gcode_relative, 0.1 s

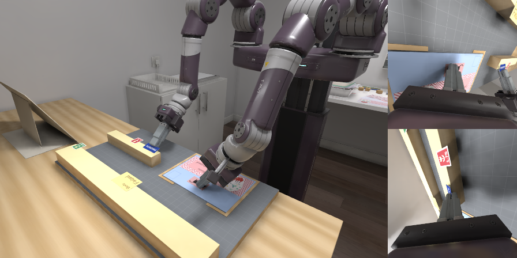R 519 -219 72, 75 6 -66, -66 -1 -75, 2. L 527 3 36, 8 -54 -84, 5 -84 55, 0. Base. Camera 923 337 438, -66 -62 -42, -69 72 2

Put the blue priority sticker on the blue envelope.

T1 G91 G1 X0.0 Y0.0 Z0.0 A0.0 B0.0 C0.0 S0.3
